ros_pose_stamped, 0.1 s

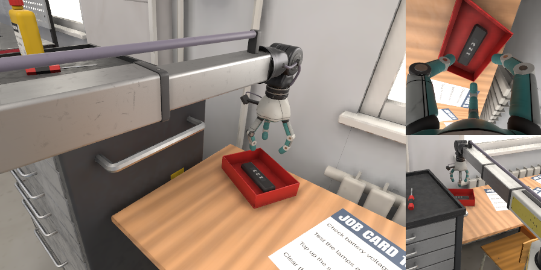R 655 -730 137, -1 0 -100, 35 -94 0, 76, tips 0 -46 147, 40 23 147, -40 23 147. Camera 14 -492 533, 86 -6 -50, -5 -100 4
pose: {position: {x: 0.6554, y: -0.7297, z: 0.1366}, orientation: {x: -0.984, y: -0.179, z: 0.002, w: 0.002}}
gripper: {position: 0.0763}
thumb: {thumb_x: 0.0000, thumb_y: -0.0461, thumb_z: 0.1466}
index: {index_x: 0.0402, index_y: 0.0229, index_z: 0.1468}
middle: {middle_x: -0.0396, middle_y: 0.0234, middle_z: 0.1467}

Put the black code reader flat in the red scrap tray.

finished: true
